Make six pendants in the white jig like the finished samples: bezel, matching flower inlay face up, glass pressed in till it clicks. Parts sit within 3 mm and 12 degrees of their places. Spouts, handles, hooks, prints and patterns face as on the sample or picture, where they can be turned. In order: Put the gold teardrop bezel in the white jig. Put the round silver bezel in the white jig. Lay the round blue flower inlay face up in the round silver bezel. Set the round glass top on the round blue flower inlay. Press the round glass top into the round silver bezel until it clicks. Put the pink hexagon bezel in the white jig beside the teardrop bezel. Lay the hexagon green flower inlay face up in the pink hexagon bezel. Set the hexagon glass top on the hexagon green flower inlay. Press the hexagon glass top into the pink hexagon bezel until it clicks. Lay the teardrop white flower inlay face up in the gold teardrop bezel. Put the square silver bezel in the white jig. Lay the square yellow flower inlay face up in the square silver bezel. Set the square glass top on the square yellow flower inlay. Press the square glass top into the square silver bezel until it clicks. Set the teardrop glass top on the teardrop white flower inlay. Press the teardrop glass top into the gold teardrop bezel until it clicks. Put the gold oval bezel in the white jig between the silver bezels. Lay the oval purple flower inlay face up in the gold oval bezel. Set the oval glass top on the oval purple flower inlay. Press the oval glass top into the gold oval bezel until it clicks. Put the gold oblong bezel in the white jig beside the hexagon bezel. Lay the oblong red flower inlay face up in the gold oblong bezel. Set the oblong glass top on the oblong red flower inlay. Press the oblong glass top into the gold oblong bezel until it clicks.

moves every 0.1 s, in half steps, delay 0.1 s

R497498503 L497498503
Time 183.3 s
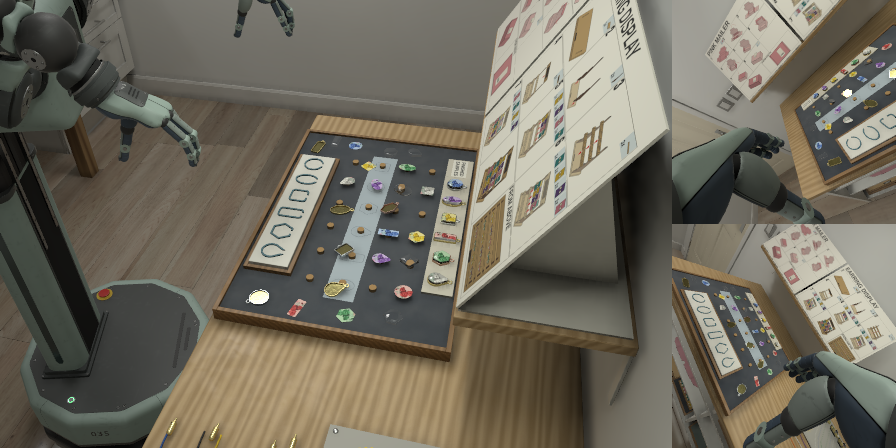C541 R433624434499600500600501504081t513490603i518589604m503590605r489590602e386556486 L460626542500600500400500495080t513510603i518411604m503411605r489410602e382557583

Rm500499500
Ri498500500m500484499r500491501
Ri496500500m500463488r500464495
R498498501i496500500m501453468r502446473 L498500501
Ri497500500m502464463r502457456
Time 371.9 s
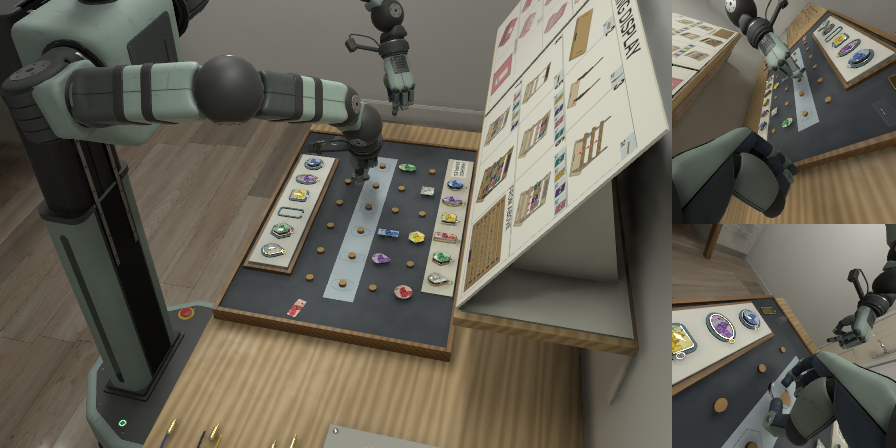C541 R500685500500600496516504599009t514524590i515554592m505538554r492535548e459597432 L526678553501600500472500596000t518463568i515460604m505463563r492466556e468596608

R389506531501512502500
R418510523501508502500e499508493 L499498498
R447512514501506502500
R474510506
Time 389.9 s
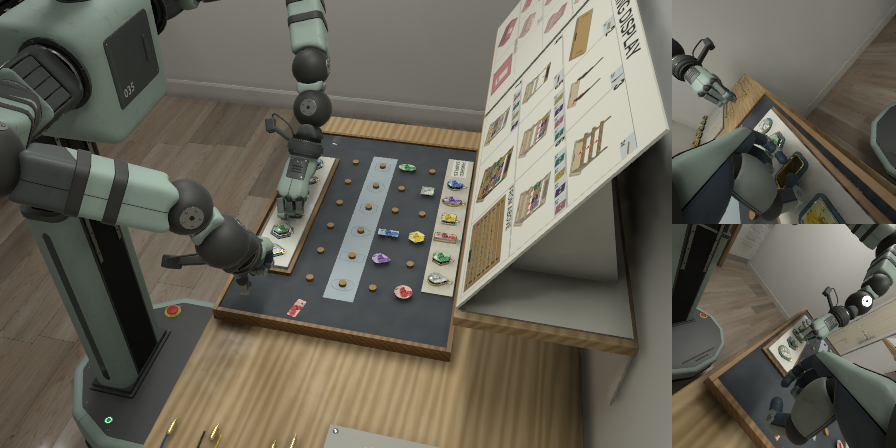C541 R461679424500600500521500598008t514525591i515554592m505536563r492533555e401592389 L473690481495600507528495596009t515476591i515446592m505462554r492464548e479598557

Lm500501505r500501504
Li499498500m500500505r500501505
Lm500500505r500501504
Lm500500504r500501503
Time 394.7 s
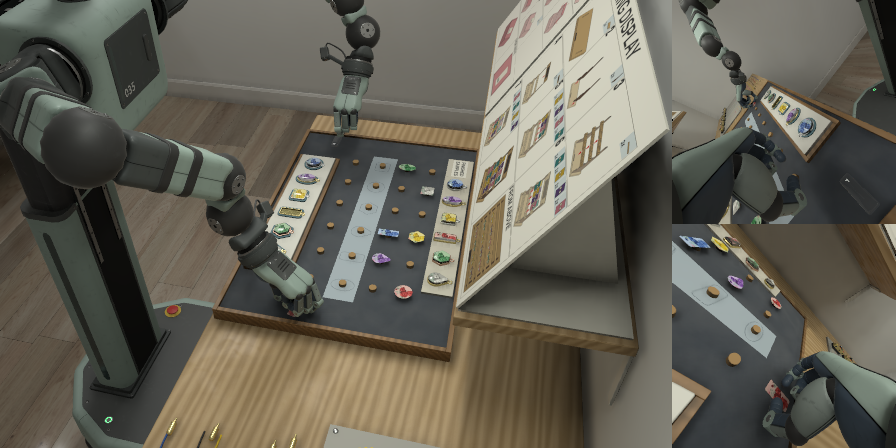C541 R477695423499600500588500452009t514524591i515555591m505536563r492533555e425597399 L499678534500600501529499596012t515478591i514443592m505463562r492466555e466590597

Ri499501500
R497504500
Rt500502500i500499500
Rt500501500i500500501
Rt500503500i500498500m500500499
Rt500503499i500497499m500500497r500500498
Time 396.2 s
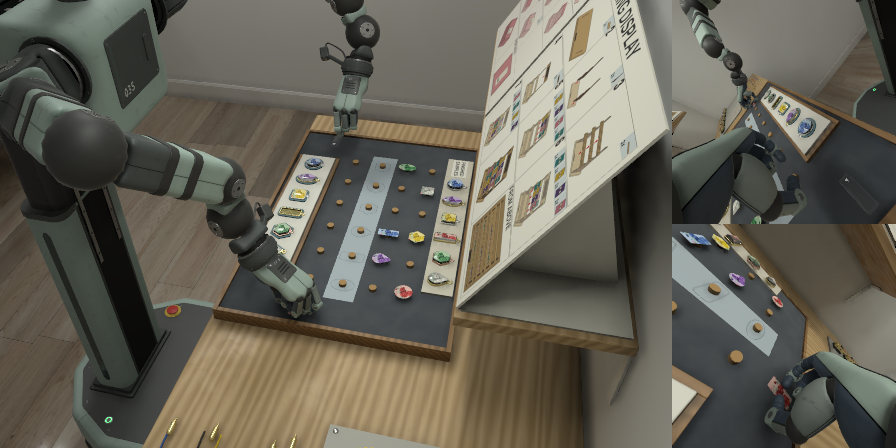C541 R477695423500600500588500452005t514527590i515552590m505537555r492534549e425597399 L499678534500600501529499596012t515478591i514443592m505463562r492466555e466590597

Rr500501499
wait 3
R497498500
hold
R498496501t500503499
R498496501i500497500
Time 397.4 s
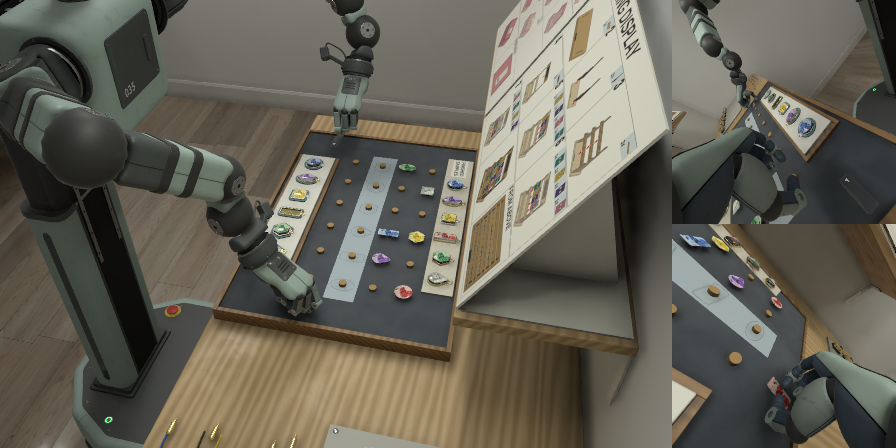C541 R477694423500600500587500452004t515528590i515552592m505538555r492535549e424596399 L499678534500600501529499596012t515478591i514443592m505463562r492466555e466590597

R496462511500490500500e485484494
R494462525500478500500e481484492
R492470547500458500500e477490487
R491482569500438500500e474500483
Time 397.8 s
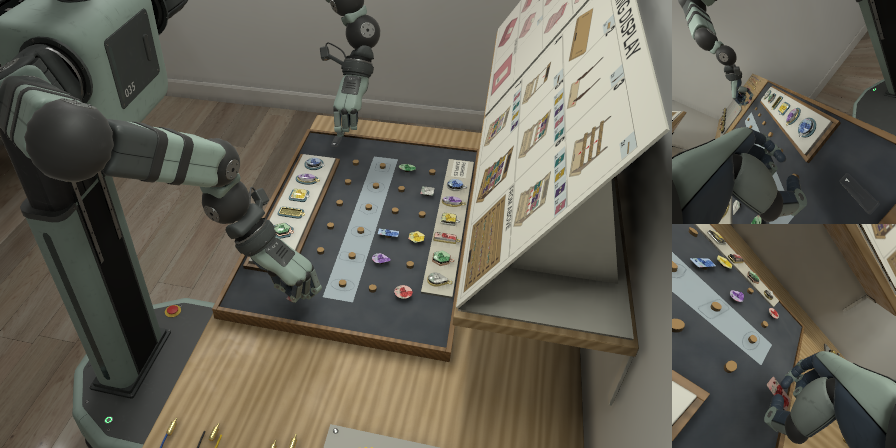C541 R477686427500600500592500461004t515527590i515552591m505538555r492535549e420593397 L499678534500600501529499596012t515478591i514443592m505463562r492466555e466590597

R491490579500426500500e479510483
R490496584499422498500e488514489
R490498584499420498500e499514496
R490500584500420500500e511510504
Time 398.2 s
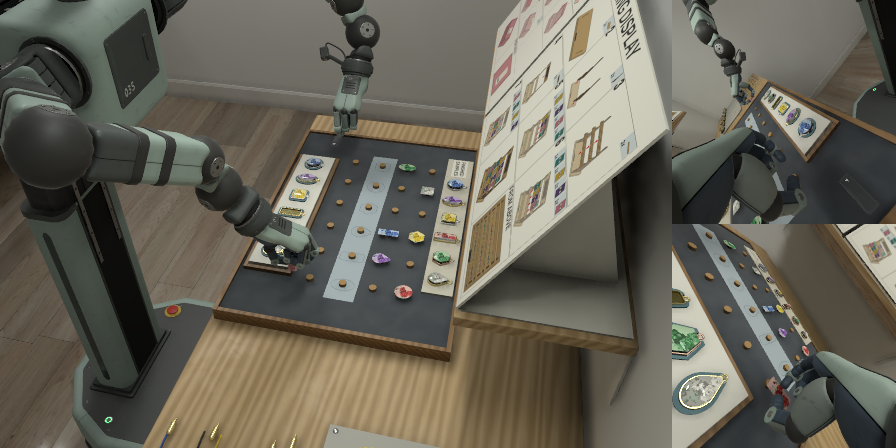C541 R475685443500600499599500513004t515527590i515552591m505538555r492535549e417594395 L499678534500600501529499596012t515478591i514443592m505463562r492466555e466591597

R491498586500420500500e523504513
R490500587500420500500e536502523
R490500584500422500500e545502531
R490500584500422500500
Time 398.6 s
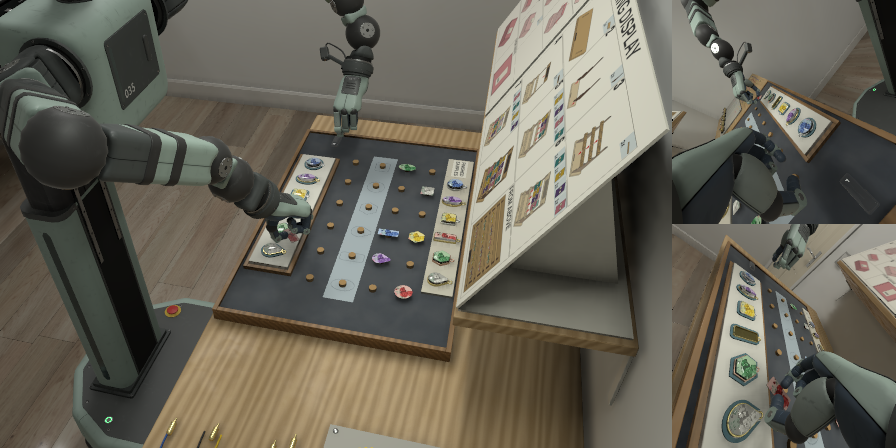C541 R474685461500600499576500564004t515527590i515552591m505538555r492535549e424595399 L499678534500600501529499596012t515478591i514443592m505463562r492466555e466590597

R489502583500424500500
R490506577500428500500
R490512559500446500500
R494514538500466500500
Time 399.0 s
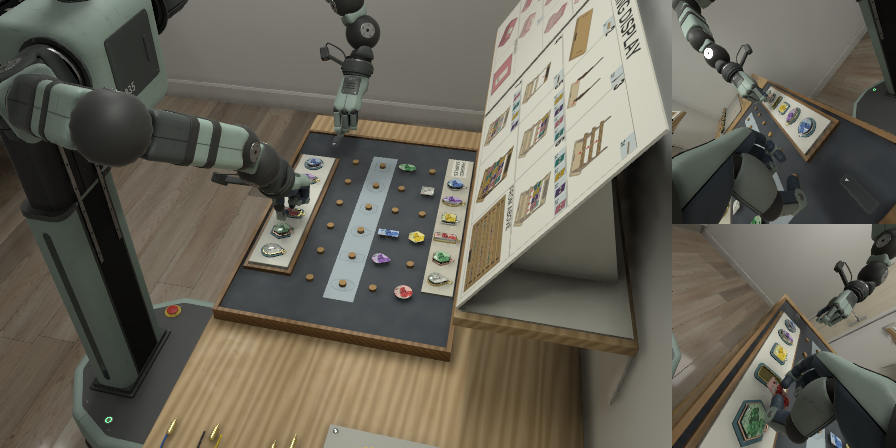C541 R473686477500600499533500594004t515527590i515552591m505538555r492535549e435594410 L499678534500600501529499596012t515478591i514443592m505463562r492466555e466590597

R495512517500484500500
R497508502
hold
hold
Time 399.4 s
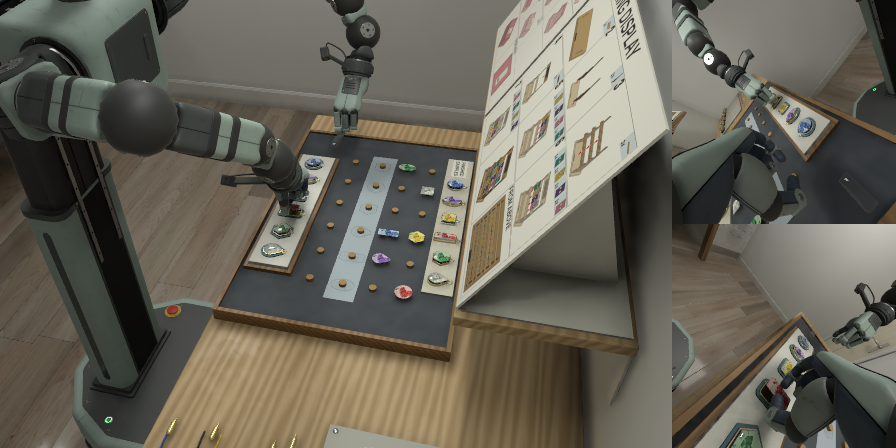C541 R472688481500600499523501597004t515527590i515552591m505538555r492535549e437596412 L499678534500600500529499596012t515478591i514443592m505463562r492466555e466590597

hold
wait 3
R496498498
hold
hold
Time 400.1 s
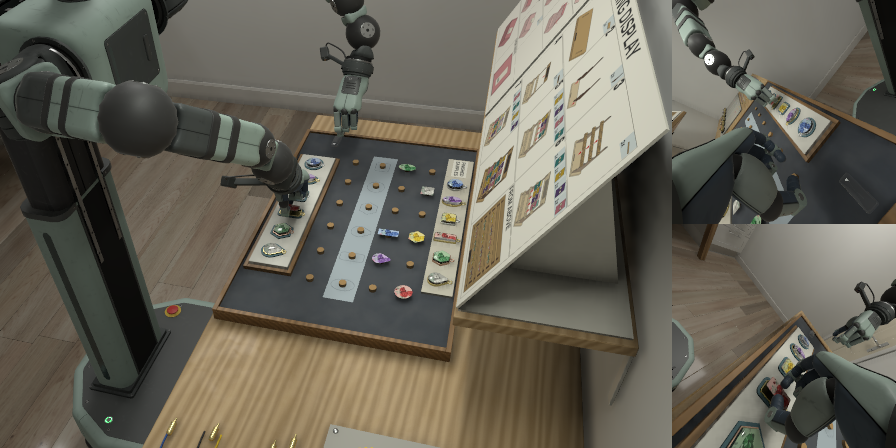C541 R472688481500600500523500597004t515527590i515552591m505538555r492535549e437595412 L499678534500600500529499596012t515478591i514443592m505463562r492466555e466590597

R499500498
hold
R499500498500498500500
R499502498500492500500
R502504499500488500500
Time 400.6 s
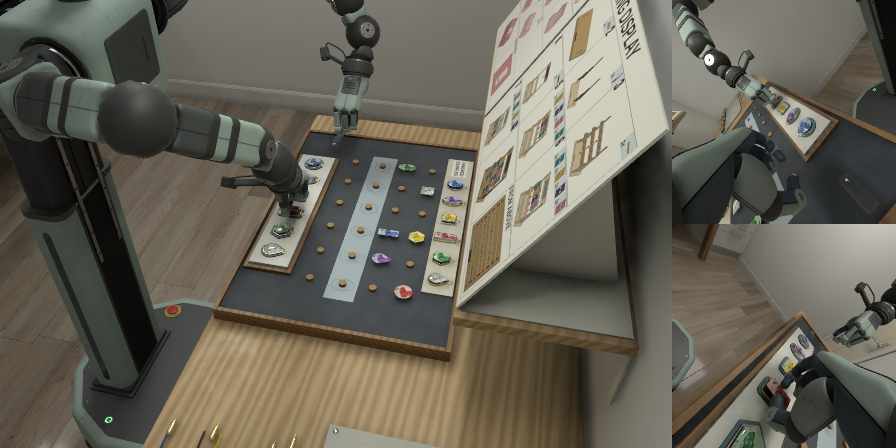C541 R472689480500600499521501598004t515527590i515552591m505538555r492535549e437596412 L499678534500600501529499596012t515478591i514443592m505463562r492466555e466590597

R500506500500488500500
R500506500500492500500
hold
R499500498500498500500
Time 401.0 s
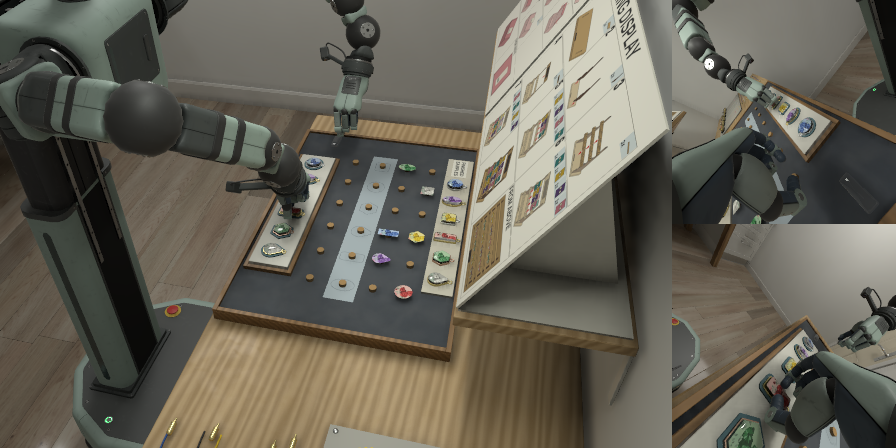C541 R473690480500600499515501599004t515527590i515552591m505538555r492535549e438596413 L499678534500600500529499596012t515478591i514443592m505463562r492466555e466590597

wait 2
R497500500
hold
Rt499503499i500497499
Rt500501500i500499500
Rt500499500i500501500
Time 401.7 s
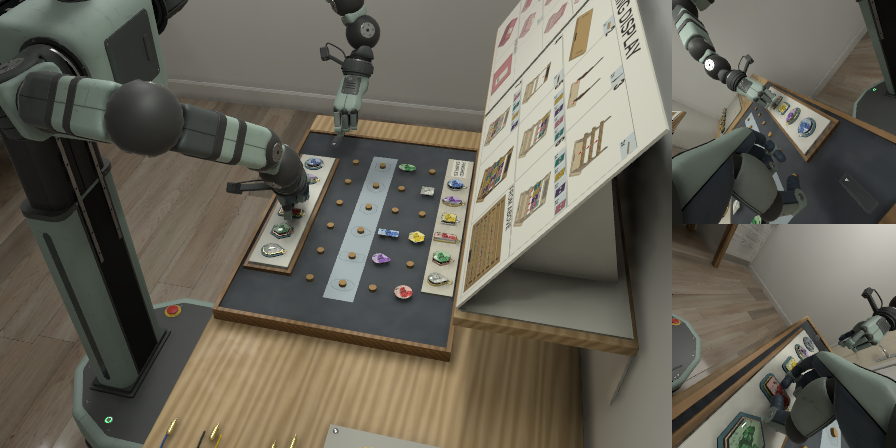C541 R473690480500600499515501599004t515527590i515552591m505538555r492535549e438596414 L499678534500600500529499596012t515478591i514443592m505463562r492466555e466590597

hold
Rt500498500i500502500
Rt500496500i500503500m500499503r500499503
Rm500500505r500499504
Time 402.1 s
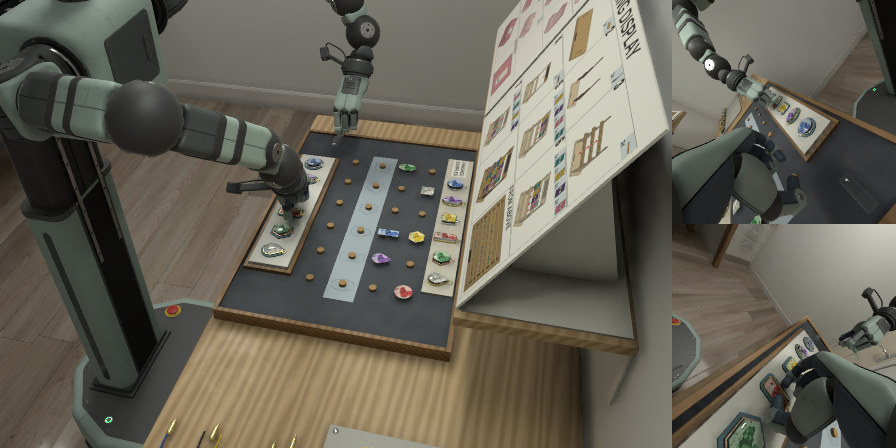C541 R473690480500600499515501599006t515526590i515553591m505538555r492535549e438596414 L499678534500600500529499596012t515478591i514443592m505463562r492466555e466590597

Rm500500505r500499505
Ri499501500m500500504r500500504
Rr500500503
hold
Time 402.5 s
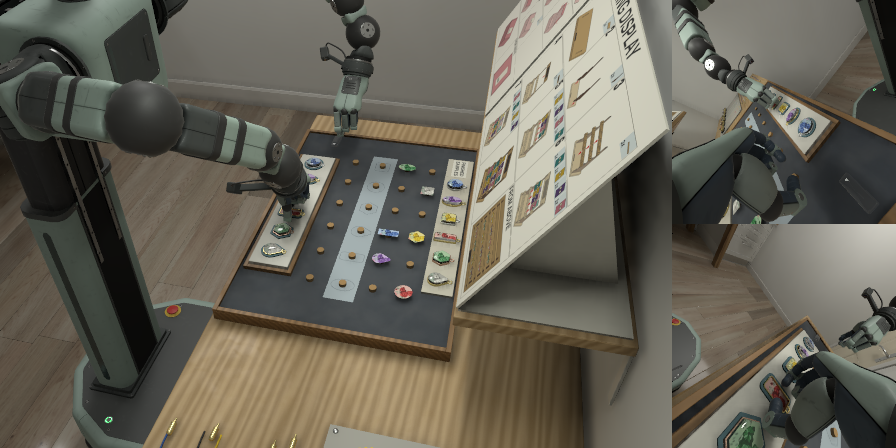C541 R473690480500600499515501599010t515523590i514555591m505537561r492534555e438596414 L499678534500600500529499596012t515478591i514443592m505463562r492466555e466590597

Rm500500501
hold
R497496500
R497484500 L497500502500492500500
R498468497 L497500505500480500500
R496460482e481482482 L495502509502462499500
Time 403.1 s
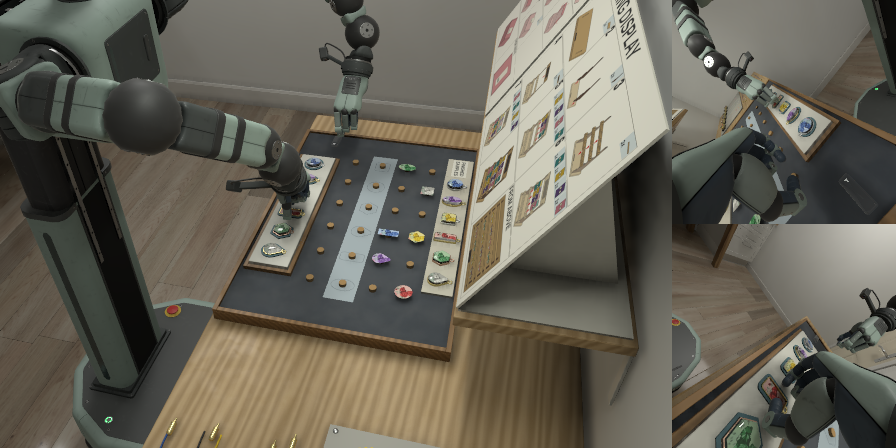C541 R473687480500600499515501599010t515523590i514556591m505537562r492534555e437594413 L499679535500600501522499597012t515478591i514443592m505463562r492466555e465591599

R494460464 L493506513502446499500
R494468428 L491508517502436499500
R493478398 L491508517502432499500e468524546
R492488381 L492508516500432500500e471524538
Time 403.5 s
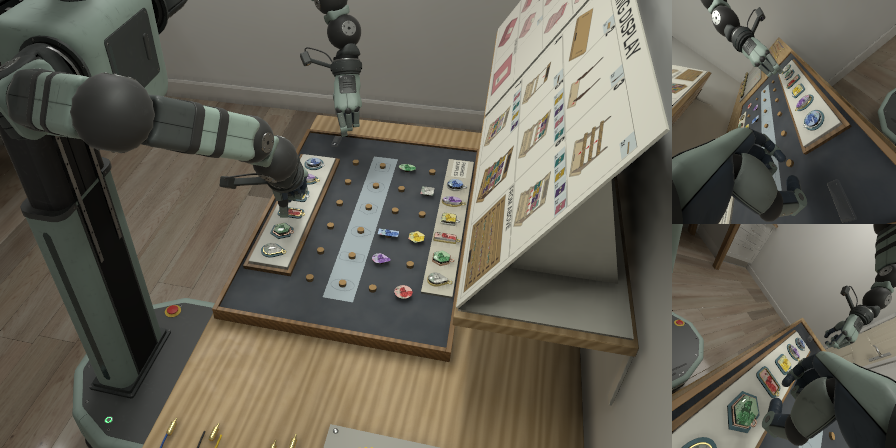C541 R472680467500600500515500599010t515523590i514556591m505537562r492534555e428590405 L498680538500600502480498598012t515478591i514443592m505463562r492466555e459594609

R492494374 L492508516501432502500e477518529
R493496373 L492508516503432500500e487512516
R493496375 L494508518503432500500
R493496378 L494510518502432499500
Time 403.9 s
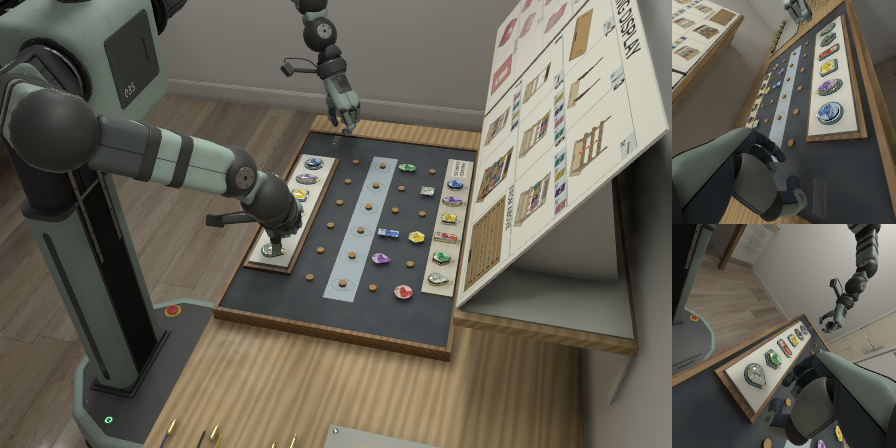C541 R471679441500600500515500599010t515523590i514556591m505537562r492534555e416590396 L496682541498600502436497577012t515478591i514443592m505463562r492466555e455597614

R492496387 L494510518501432502500
R494496415 L494512518501434502500
R496498447 L494512518501438502500
R499498476 L496514514500452500500
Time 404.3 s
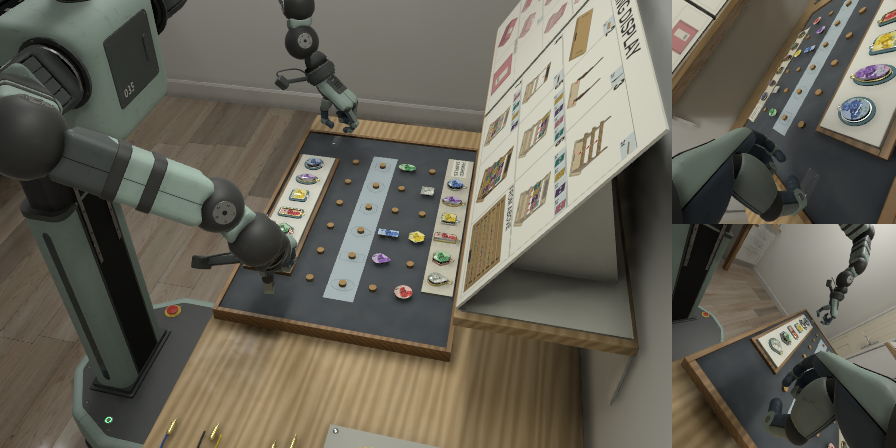C541 R469679423500600500515500599010t515523590i514556591m505537562r492534555e412589394 L495685545497600502408496540012t515478591i514443592m505463562r492466555e459595609

R498498494 L496514508500470500500
L497510505500486500500
L497506502
R498498501500502500500 L497502502500498500500
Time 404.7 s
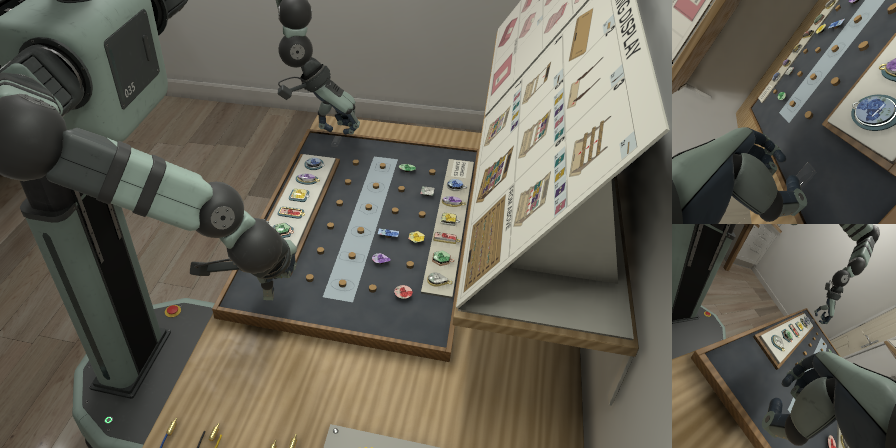C541 R469679422500600500515500599010t515523590i514556591m505537562r492534555e412589394 L495687546497600501404496527012t515478591i514443592m505463562r492466555e462594606

hold
hold
hold
L496512501502500499500
L494526502
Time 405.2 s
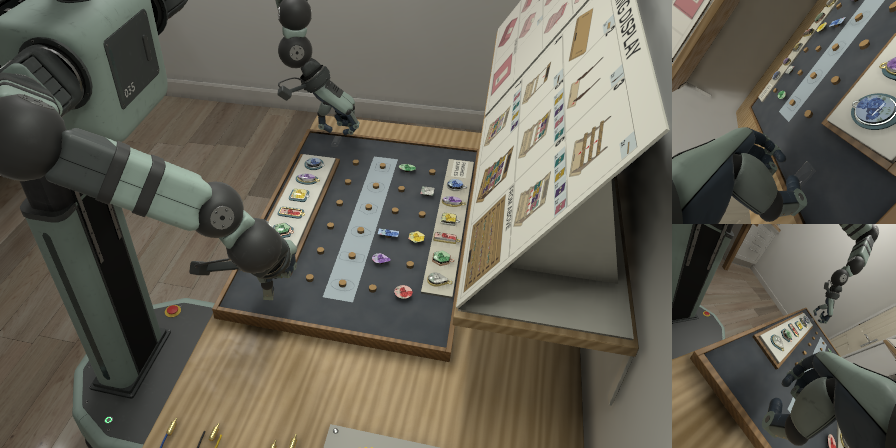C541 R470679422500600500516500599010t515523590i514556591m505537562r492534555e412589394 L495687546497600502404496526012t515478591i514443592m505463562r492466555e462595605

L494530502
L496526501
L496518501
L497510500
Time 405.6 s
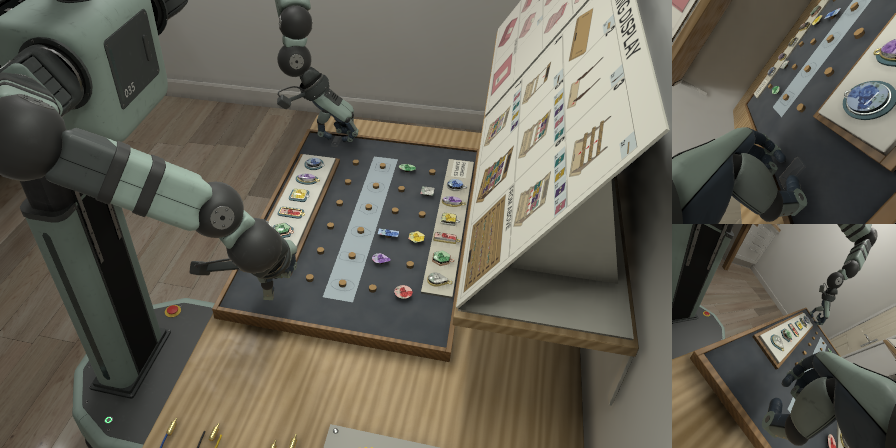C541 R470679422500600500516500599010t515523590i514556591m505537562r492534555e412589394 L494693546497600502404496526012t515478591i514443592m505463562r492466555e464598604

L498504501
Le501508502
hold
R498500501 Lt500498499i500501500
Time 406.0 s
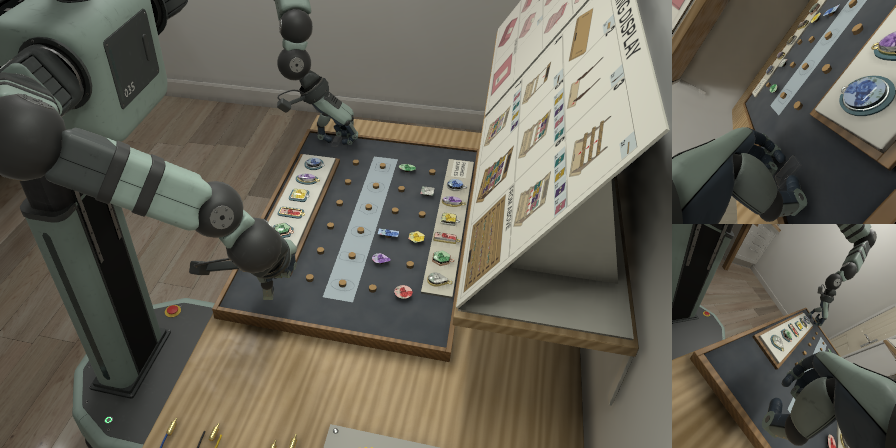C541 R469679422500600500516500599010t515523590i514556591m505537562r492534555e412589394 L494694546497600502403497526012t515478591i514444591m505463562r492466555e464599605

Lt500495499i501505500
Lt500495500
hold
Lt500498500i500504500
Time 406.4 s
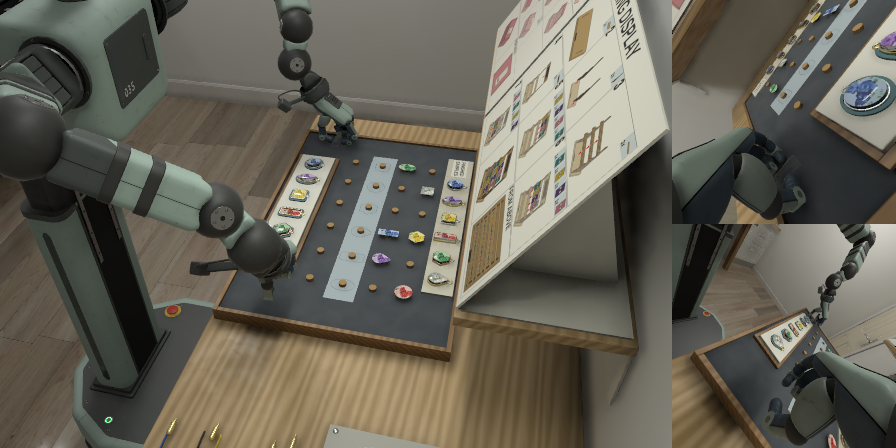C541 R470679422500600500516500599010t515523590i514556591m505537562r492534555e412589394 L495694546497600502403497526006t515474590i515447591m505463562r492466555e464599605

Lt500503500i500504501
Lt500502499i500501500
Lt500498498i500502498m500500499r500500498
Li500503498m500500497
Lt500496499r500500497
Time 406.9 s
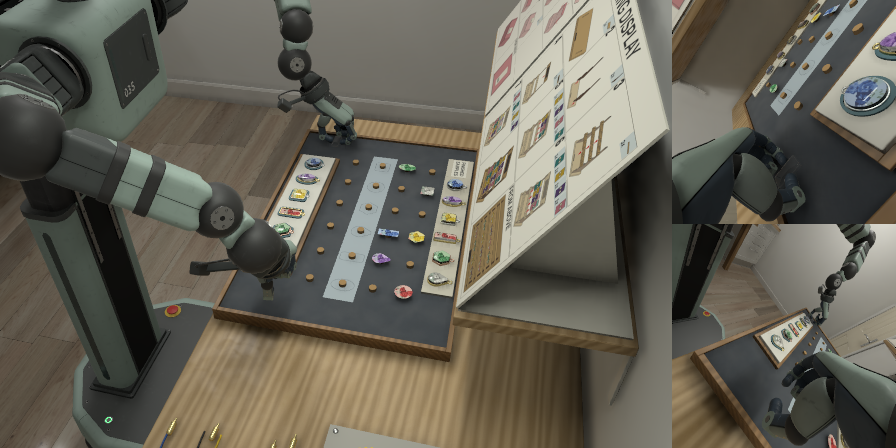C541 R470679422500600500516500599010t515523590i514556591m505537562r492534555e412589394 L494694546497600502404497526006t515475590i515449591m505463561r492466555e464599605

Lm500500497
Lm500500497r500500498
Lr500500498
Li501504499m500500497r500500498
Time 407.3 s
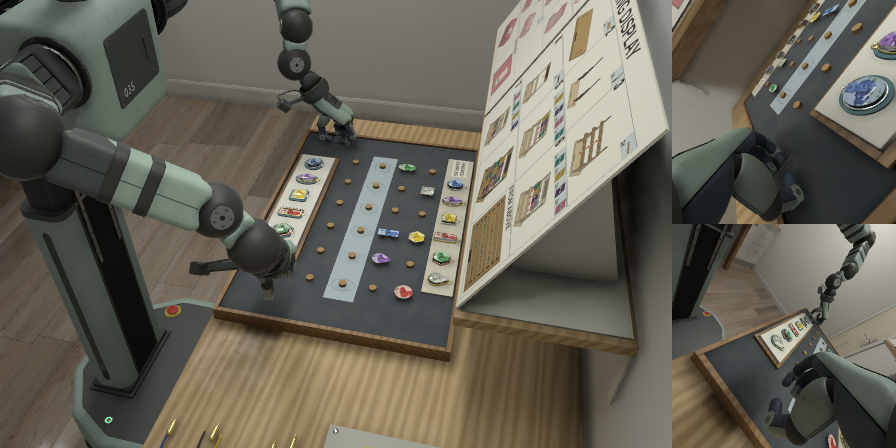C541 R469679422500600500516500599010t515523590i514556591m505537562r492534555e412589394 L494694546497600502404497526005t515474590i515449591m505463557r492466552e464599605

Lr500499498
L497498500
L497496500
hold
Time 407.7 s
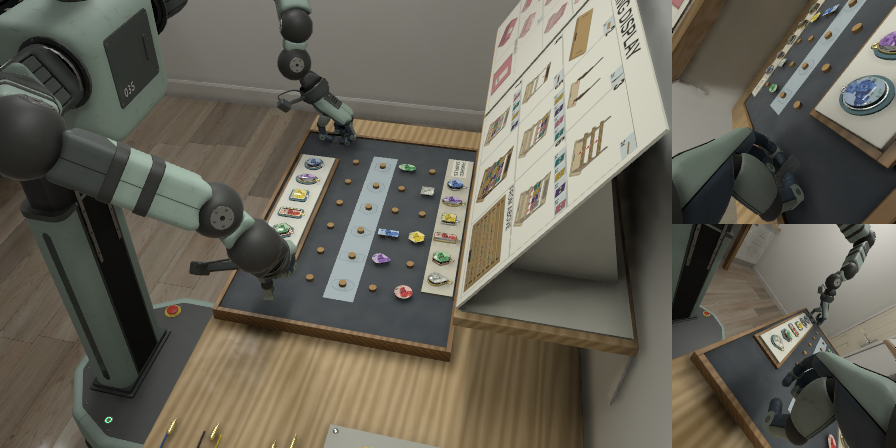C541 R470679422500600500516500599010t515523590i514556591m505537562r492534555e412589394 L494694546497600502404496526005t515474590i515449591m506463555r492465550e464599604

L498496501t500496499i500505498m500499499r500499499
L498496501
L498496501
L498494501
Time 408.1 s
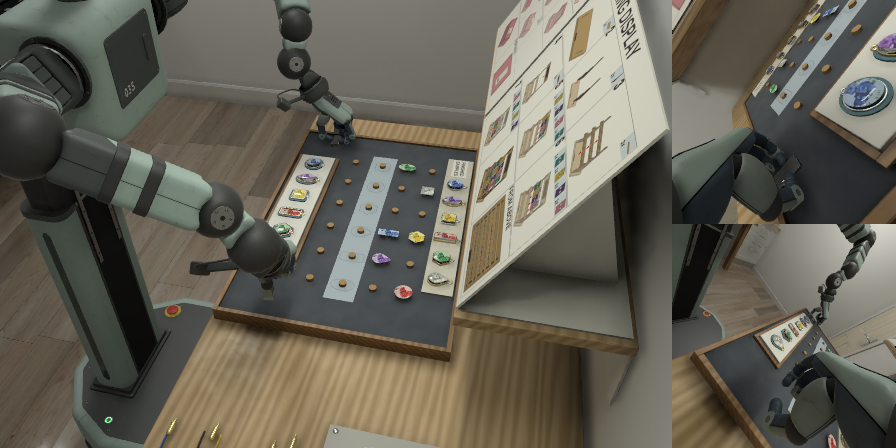C541 R470679422500600500516500599010t515523590i514556591m505537562r492534555e412589394 L494694546497600502404496526006t514474591i515450591m505462554r492464549e464598605

L500484500
L499474498t501495498m500500499r500500499
L494466489502508499500
L489464473500518500500
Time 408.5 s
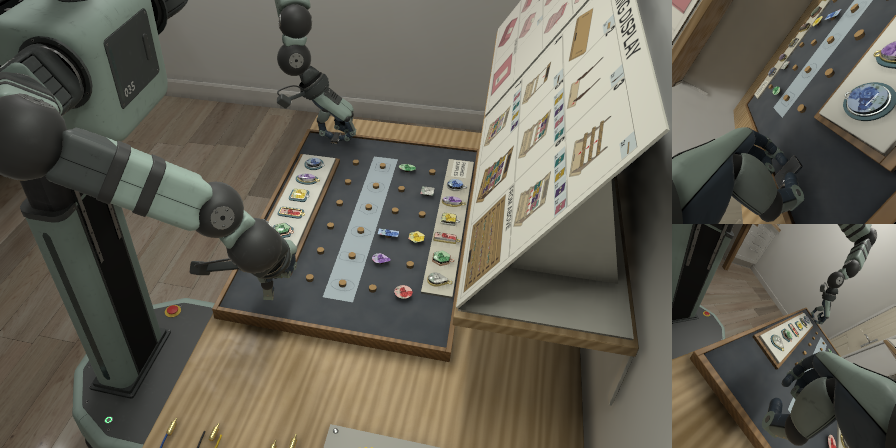C541 R470679422500600500516500599010t515523590i514556591m505537562r492534555e412589394 L494690546497600502404497526006t514474591i515450591m505462554r492464548e463595605

L478472443500540500500
L469482415500558500500
L464490396500572500500e529500456
L460496389500576500500e535506447
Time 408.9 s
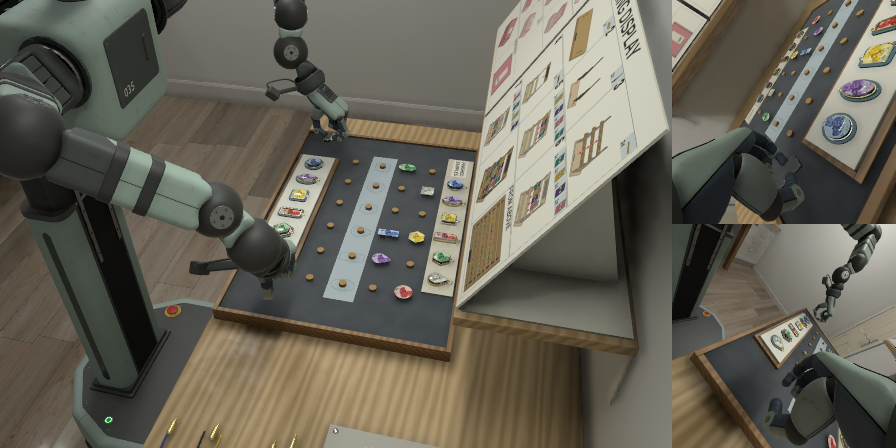C541 R469679422500600500516500599010t515523590i514556591m505537562r492534555e412589394 L490685533498600504417497555006t515474591i515450591m506462553r492464548e466593599

L459500387498578501500
L459500387498578501500
L459498387500578500500
L459498387500578500500
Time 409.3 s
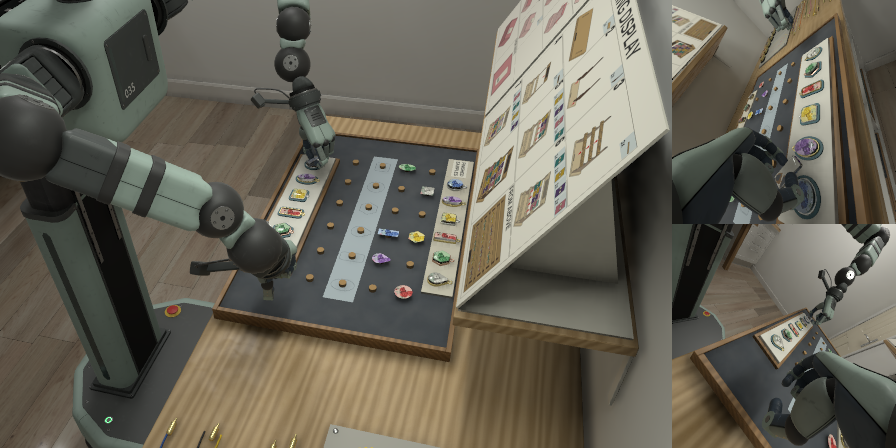C541 R470679422500600500516500599010t515523590i514556591m505537562r492534555e411589394 L482685509500600505459496591006t515474591i515450591m506462553r492464548e474593583

L460500391498576501500
L461504396498572501500e521514401
L469506420500556500500
L479508448500536500500
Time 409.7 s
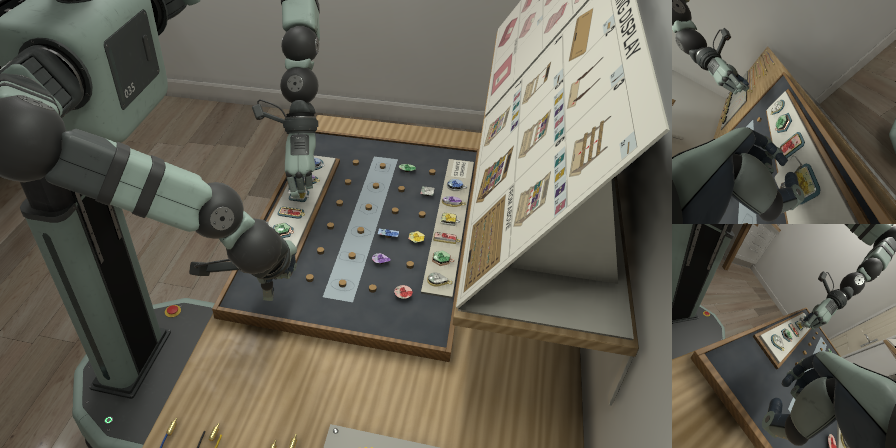C541 R470679422500600500516500599010t515523590i514556591m505537562r492534555e411589394 L474686487502600505511495599006t515474591i515450591m506462553r492464548e478594563

L490506475497518500500
L496504495497506500500
hold
L499500506500500500500
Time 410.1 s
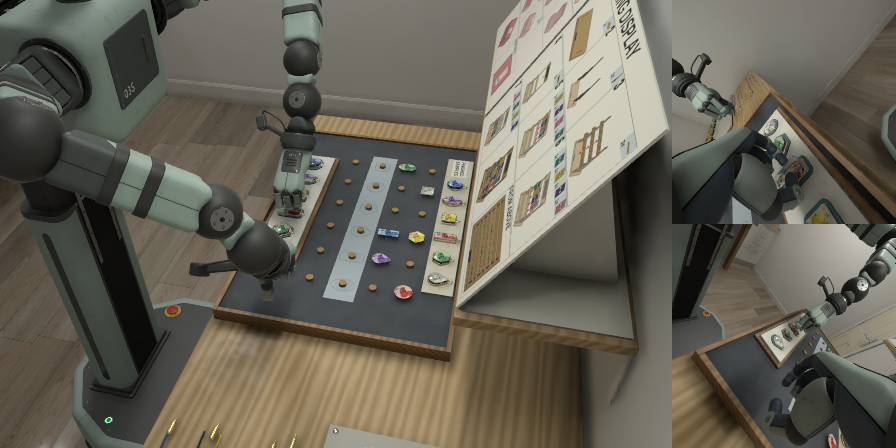C541 R469679422500600500516500599010t515523590i514556591m505537562r492534555e411589394 L472687481502600504523496597006t515474591i515450591m506462553r492464548e478596559

L498500501
hold
hold
L500504503504500502500
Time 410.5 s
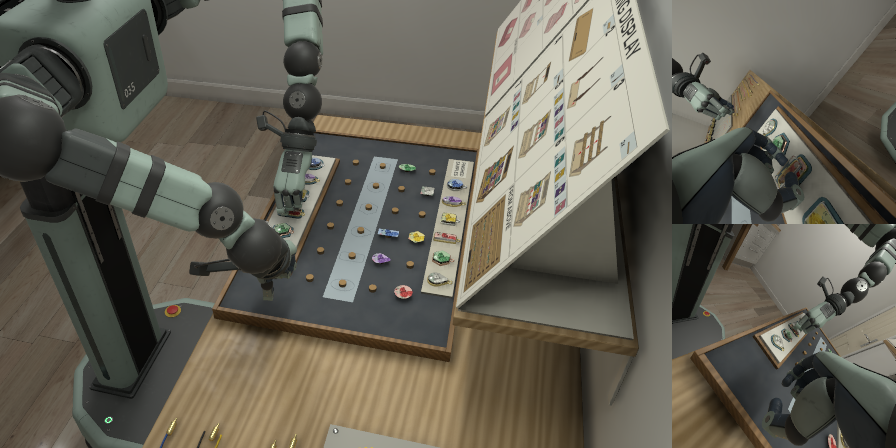C541 R469679422500600500516500599010t515523590i514556591m505537562r492534555e411589394 L472687481502600504523495597006t515474591i515450591m506462553r492464548e478596559

L500508503507502502500
L498508501507502502500
L498506501
hold
